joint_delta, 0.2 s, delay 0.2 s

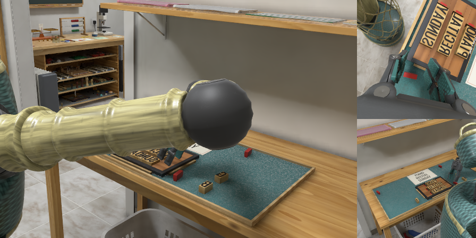R joints 135 65 43 123 -56 -64 -62, 572 -264 87, -10 39 -92, 97 24 0, 50. Torso joints 501. Camera -207 -1054 601, 67 66 -34, 71 -70 4

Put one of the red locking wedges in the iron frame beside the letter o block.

R496518497487510483463500
